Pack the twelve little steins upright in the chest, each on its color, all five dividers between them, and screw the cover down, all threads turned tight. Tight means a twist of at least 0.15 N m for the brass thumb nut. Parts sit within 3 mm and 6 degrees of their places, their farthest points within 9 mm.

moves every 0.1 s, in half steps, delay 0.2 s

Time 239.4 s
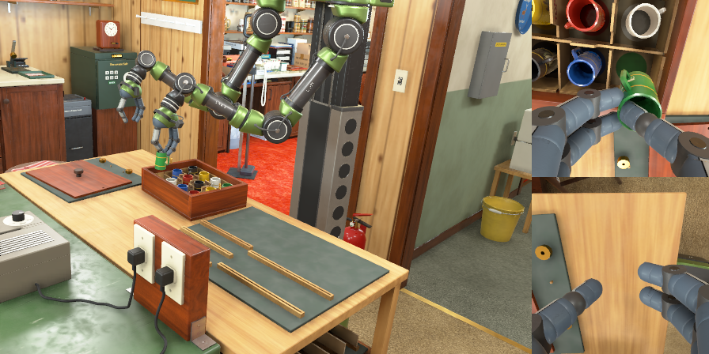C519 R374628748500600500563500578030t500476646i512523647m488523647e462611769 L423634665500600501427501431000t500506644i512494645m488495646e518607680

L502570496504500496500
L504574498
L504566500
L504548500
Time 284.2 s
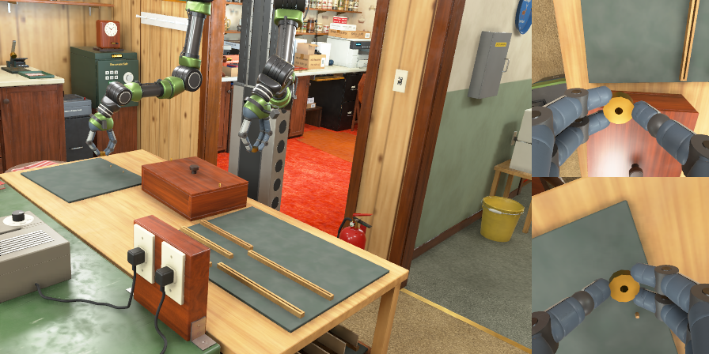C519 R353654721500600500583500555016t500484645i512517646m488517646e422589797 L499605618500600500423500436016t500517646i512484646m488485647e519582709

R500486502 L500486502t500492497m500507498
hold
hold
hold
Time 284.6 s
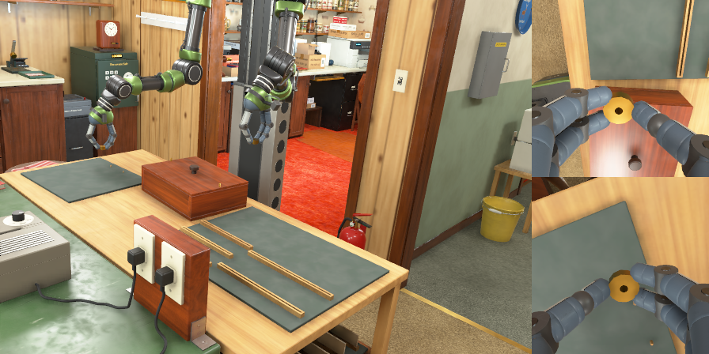C519 R353650721500600500583500555016t500484645i512517647m488517646e422584797 L499602618500600500423500436016t500517645i512484646m488485647e519578709

R500496502 L500498504
R500482502 L492508506500498502500
R502460502 L479522511500494502500
R506426500 L459544516500486500500
R514404497 L443564524500480500500
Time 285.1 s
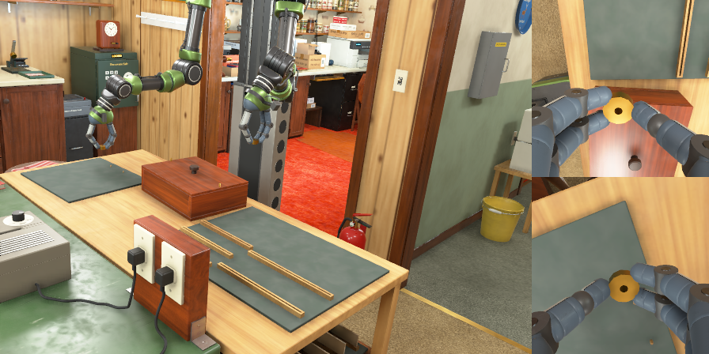C519 R353648721500600500583500555016t500484645i512517647m488517646e422584798 L498603618500600500424500435015t500517645i512484646m488485647e519578710

R531410485500492500500 L429578529500476500500
R553436474500484500500 L425584531500474500500
R578466459500474500500 L425582529498474500500
R598484448500470498500 L429578527498476500500t500491497i500508497m500509497
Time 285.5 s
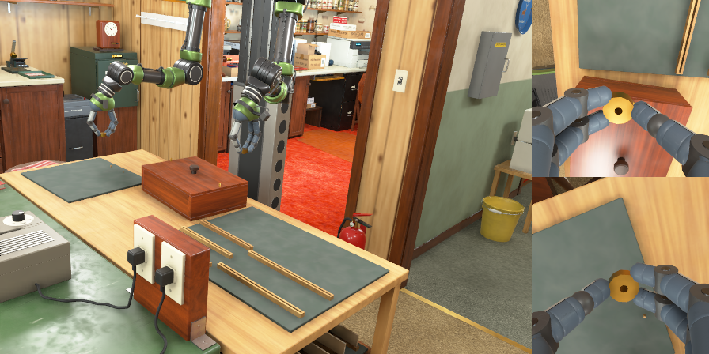C519 R356633719500600500582500557016t500484645i512517647m488517646e424585798 L487615622500600501432500426015t500517645i512484646m488485647e516581718

R613494441500466498500 L443562522498480502500t500490497m500510497
R617496439500466498500 L461544516498486502500t500489496i500509496m500510496
R619496437498464500500 L482522509t500491497i500507497m500509497
R619496437498464500500 Lt500492498i500506498m500507498
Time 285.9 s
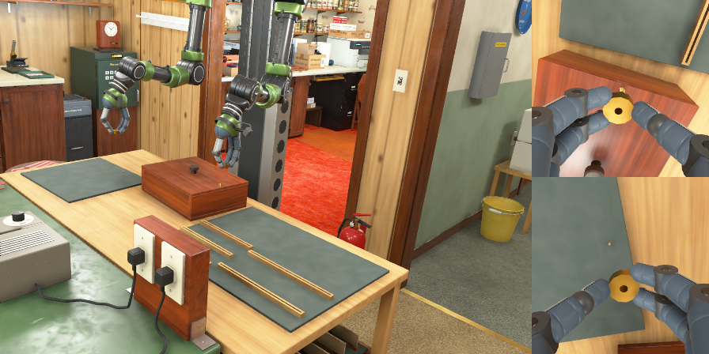C519 R373631710500600501570500572016t500484645i512517647m488517646e426585798 L475628626500600500444500417015t500517645i512485646m488485647e514582722

R619498437498464500500
R619498437500466498500 Lm500507497
R619498437500466498500 Lt500492497
R617498437500466498500
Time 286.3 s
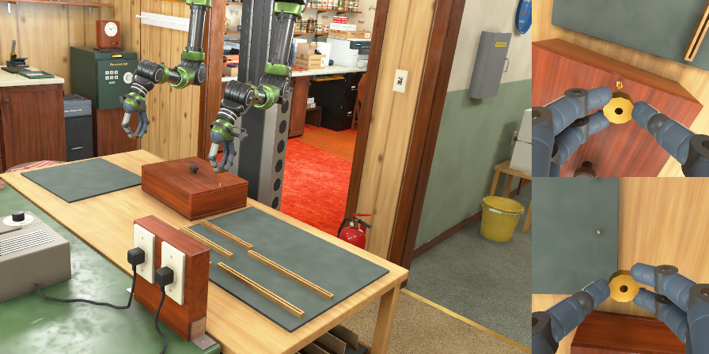C519 R395630698499600500552500585016t500484645i512517647m488517646e427584795 L474630627499600500445499416016t500517646i512485646m488485647e514582723

R615498439498466498500
R609498443498466498500
R588496456498474498500
R563496469498482500500
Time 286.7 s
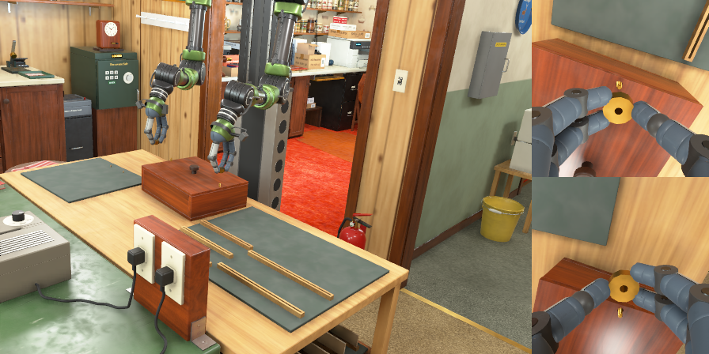C519 R415630686499600500533500594016t500484645i512517647m488517646e429583787 L474630627499600500445499416015t500517646i512484646m488485647e514582723

R535498486500490500500
hold
R502498502500498498500
hold
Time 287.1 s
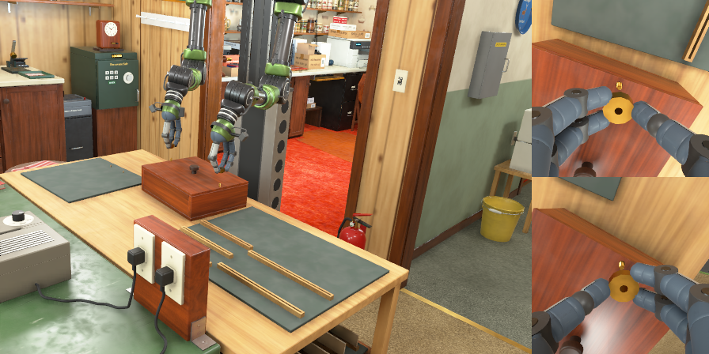C519 R426630680499600500522500598016t500484645i512517647m488517646e431582783 L474630627499600500445499416015t500517646i512484646m488485647e514582723

hold
L498514502500504500500
L498528502500508500500
L498538502500510500500
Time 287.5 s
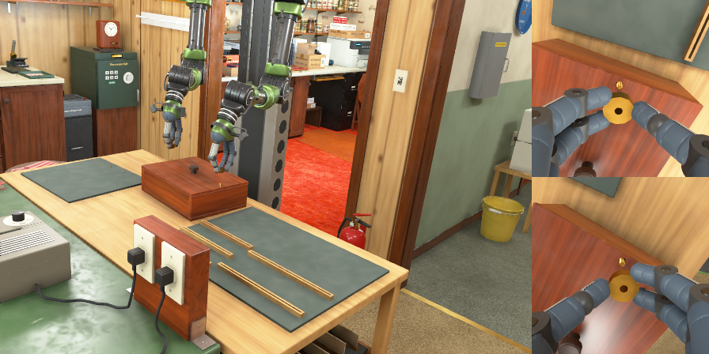C519 R426630680500600500522500598016t500484645i512517647m488517646e431582783 L474630627499600500445499416015t500517646i512484646m488485647e514582723

L498536502500510500500
L500532504
L500524504
L500522504
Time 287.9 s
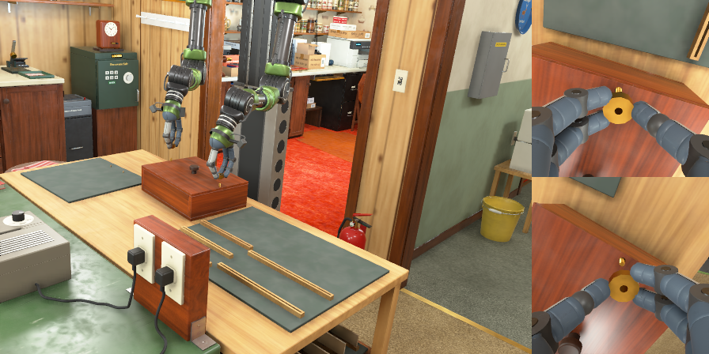C519 R426630680500600500522500598016t500484645i512517647m488517646e431582783 L474637627500600500440500420015t500517646i512484646m488485647e514582722

L500520502
hold
hold
L498500504
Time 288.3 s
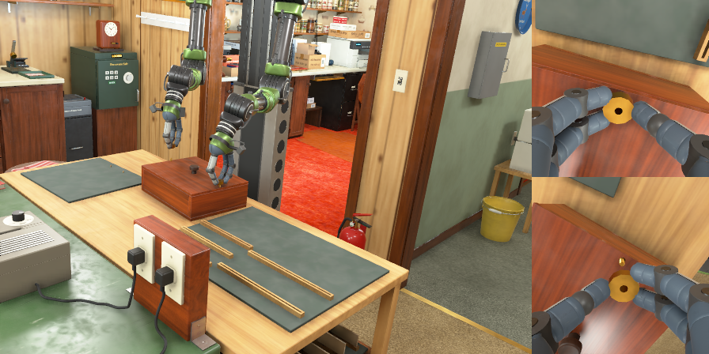C519 R426630680500600500522500598016t500484645i512517647m488517646e431582783 L474641627499600500440500420015t500517646i512484646m488485647e514582722

Rt500508497i500490496 Lm500507498
Lt500492497
R500502502 Lt500490496i500508497m500508497
R498516502500506500500 Lt500489496i500509497m500509497
R498530502500510500500
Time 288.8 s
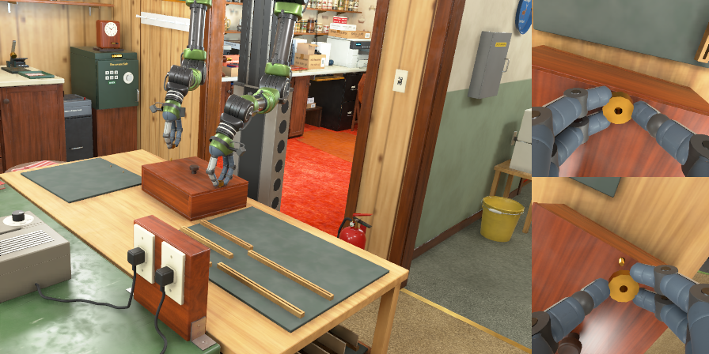C519 R426630680500600500522500598016t500483645i512516646m488517646e431582783 L474641627499600500440500420015t500517645i512484646m488485647e514582722

R498536504500510500500
R498536504498510500500
R498532504
R498526502
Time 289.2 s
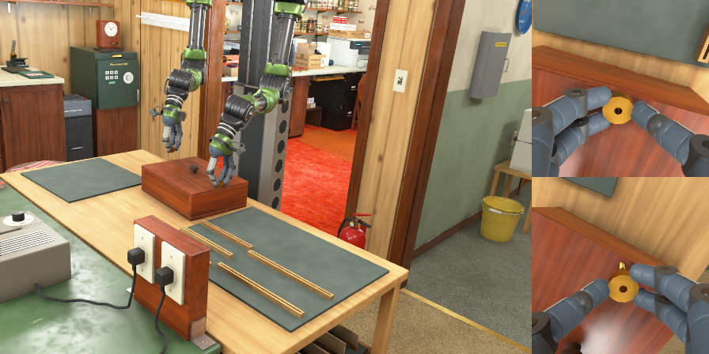C519 R426635680500600500527500596016t500483645i512516646m488517646e431582783 L474641627500600500440500420015t500517645i512484646m488485647e514582722

R500522502
R500520502
hold
R498506504
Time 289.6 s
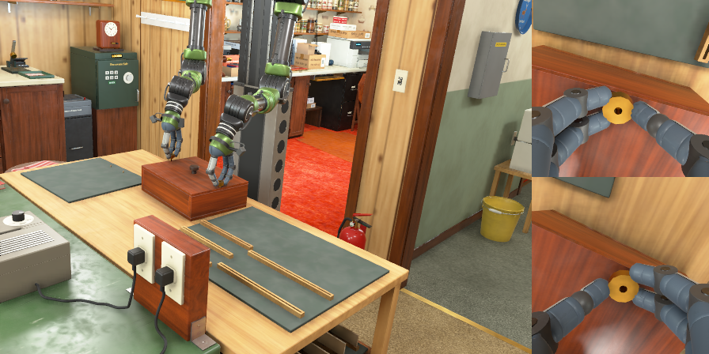C519 R426640680500600500529500596016t500483645i512516646m488517646e431582784 L474641627500600500440500420015t500517645i512484646m488485647e514582722

hold
hold
R500500502500526500500 L500500502500526500500
R500500504500558500500 L500500502500558500500
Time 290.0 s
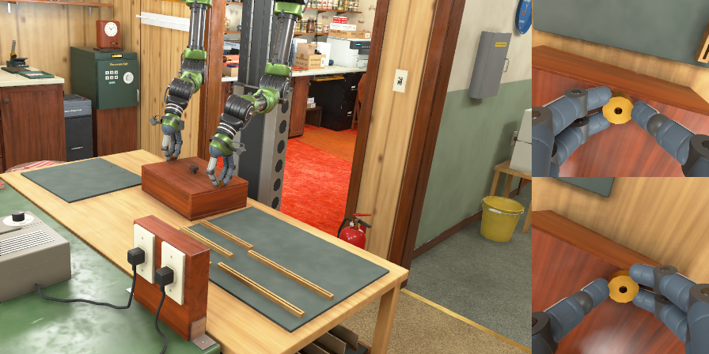C519 R426641680500600500529500596016t500483645i512516646m488516646e431582784 L474641627499600500440500420015t500517645i512484646m488485647e514582722

R500500504500594500500 L500500504500594500500
R500502504500620500500t500509498i500493498 L500500504500620500500
R500500504500634500500 L500500504500634500500
R500500504500640500500 L500500504500640502500t500490497m500508498
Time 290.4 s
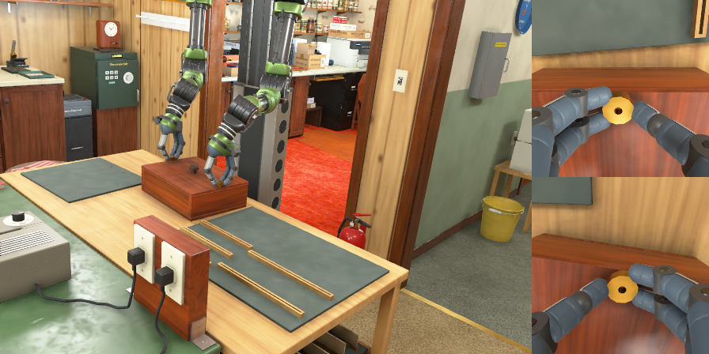C519 R426642680501600500570499571016t500482645i512515646m488516646e432581779 L474641627501600500409501458015t500517645i512484646m488485647e514580717

R500500504500642500500 L500500504500642502500
R500502504502638500500t500507498i500495498m500496499 L500500502502638502500t500493498i500506498m500506499
R500502504502618500500t500502499i500498499m500499499 L500500502502618500500t500497499i500502499m500502499
R498500502502586500500t500499500i500501500m500501500 L500498502502588500500t500501500i500499500m500499500
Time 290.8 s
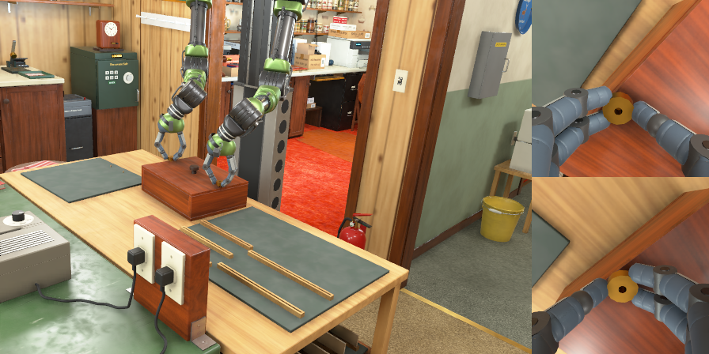C519 R426641681501600499600499492016t500483646i512516646m488516646e435575765 L474641627500600499409501542015t500517645i512484646m488485647e511574703

R500500502502528500500t500497500i500502500m500502500 L500498502502530500500t500502500i500498500m500498500
R500498502502472500500t500497500i500503500m500503500 L498498502500472500500t500503500i500497500m500497500
R500498502502420500500m500502500 L498498502500418500500t500503500i500496500m500496500
R500498504500388500500m500501500 L500496504500388500500i500497500
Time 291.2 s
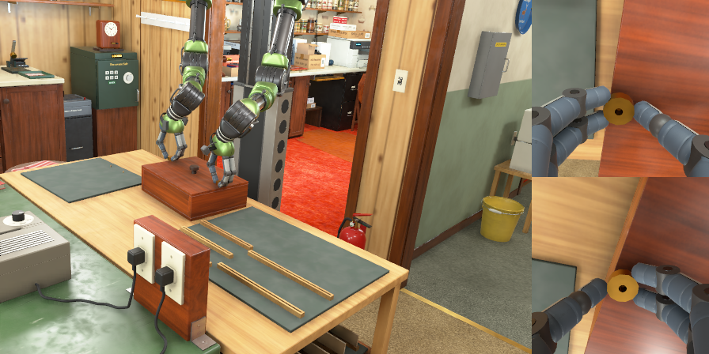C519 R426642680500600500594500466021t500480646i512519646m488518646e435572760 L474642627500600500424500565020t500520646i512483646m488483647e509571698

R500498504500370500500t500499500 L500496504500372500500
R500498504498366500500t500499500 L500496504500366500500m500498500
R500498502498366500500i500501501m500501501 L498498502498364500500
R498498500498370500500t500504500i500497501m500498501 L500498500498368500500t500495500i500503501m500505500
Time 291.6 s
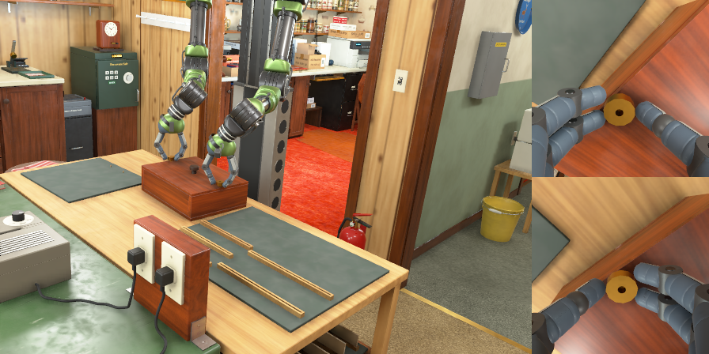C519 R426642680500600501592499538024t500478646i512520646m488519646e434579773 L474641627501600501400501496025t500522646i512480646m488480647e513578711

R498498498498388500500t500505500m500497501 L498498500498388500500t500494500i500504501
R498498500496416500500t500505500i500495500m500495500 L498498500498418502500t500497500i500505500m500506500
R500500502498474500500t500499500i500494500m500495500 L498498502498476502500t500501499i500506499m500501499
R500500504498532500500t500502499i500498499m500498499 L500500504498532500500t500497499i500502499m500503499
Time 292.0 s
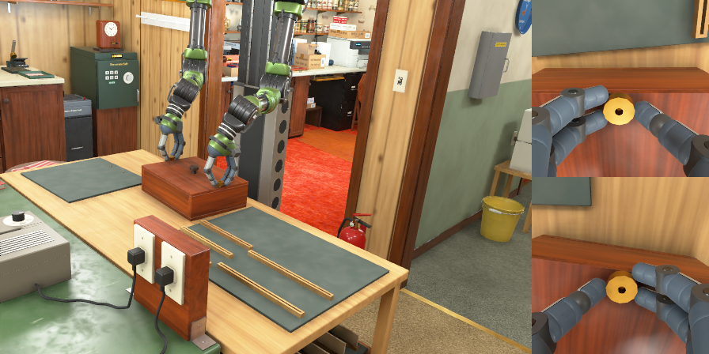C519 R426641680500600500545500589019t500481646i512518647m488518647e431582782 L474641626500600501427501432019t500518646i512483647m488482648e514581720

R500500502500586500500t500507497i500496498m500497498 L500500504500586500500t500493498i500504498m500505498
R500500502500618500500t500512496i500495498m500495498 L500500502500618500500t500490497i500506498m500507498
R498500502500634500500t500512496i500495498m500494498 L500500502500634500500
R500500502500640502500i500494498m500493498 L500498504500640502500t500490497i500507498m500507498
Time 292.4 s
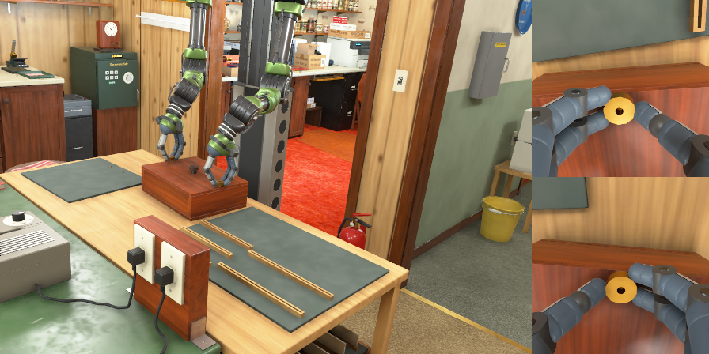C519 R426642680501600500575499566017t500481645i512516646m488516646e433581778 L474642627501600500406501465017t500518645i512484646m488484647e514580716

R500498504500642502500 L500498504500642502500t500490497m500508498
R500498504502638502500t500507497i500495498m500495498 L500498502502638502500t500492497i500506498m500506498
R500498502502620500500t500502499i500498499m500498499 L500498502502618502500t500498499i500502499m500502499
R500498502502588500500t500499500i500501500m500501500 L500498502502586500500t500501500i500499500m500499500
